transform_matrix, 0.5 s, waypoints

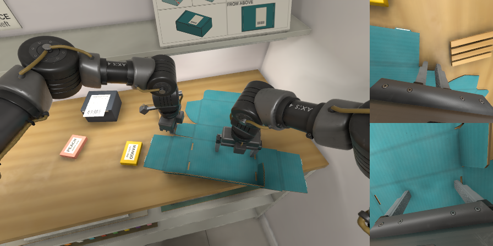R 603 -87 876, 11 2 -99, 20 -98 0, 110. L 617 155 876, 15 2 -99, 98 12 15, 20. Base. Camera 226 -60 1471, 57 24 -79, 37 -93 -2
right matrix: 0.974 0.198 0.110 0.603 0.197 -0.980 0.022 -0.087 0.112 0.001 -0.994 0.876; gripper: 0.110
left matrix: -0.119 0.982 0.147 0.617 0.993 0.117 0.022 0.155 0.005 0.149 -0.989 0.876; gripper: 0.020
base: 0.000 0.000 0.000

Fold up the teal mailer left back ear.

right matrix: 0.976 0.193 0.103 0.602 0.193 -0.981 0.016 -0.087 0.104 0.004 -0.995 0.862
left matrix: -0.286 0.926 0.248 0.618 0.913 0.342 -0.224 0.149 -0.292 0.162 -0.942 0.885; gripper: 0.019
